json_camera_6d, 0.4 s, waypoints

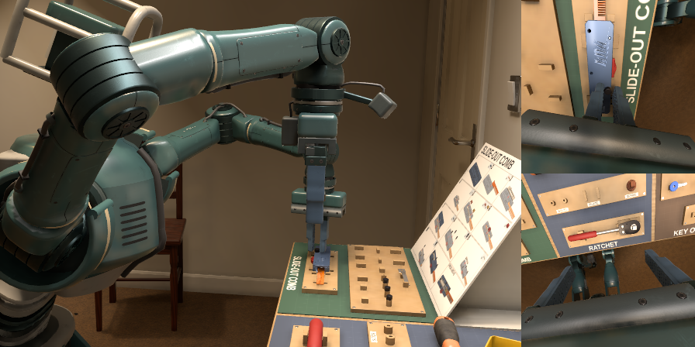R 71 39 821, -2 98 17, -8 17 -98, 110. L 123 158 1355, -2 98 17, -94 -8 32, 15. Base. Camera 432, 2 -98 -18
{"right": {"position": [0.071, 0.039, 0.821], "rotation": [0.997, 0.032, -0.073, -0.078, 0.173, -0.982], "gripper": 0.110}, "left": {"position": [0.123, 0.158, 1.355], "rotation": [-0.327, 0.158, -0.932, -0.945, -0.076, 0.318], "gripper": 0.015}, "base": [0.000, 0.000, 0.000]}

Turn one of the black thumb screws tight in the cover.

{"right": {"position": [0.071, 0.039, 0.821], "rotation": [0.997, 0.032, -0.073, -0.078, 0.173, -0.982], "gripper": 0.110}, "left": {"position": [0.122, 0.157, 1.355], "rotation": [-0.937, 0.049, -0.345, -0.348, -0.169, 0.922], "gripper": 0.000}, "base": [0.000, 0.000, 0.001]}
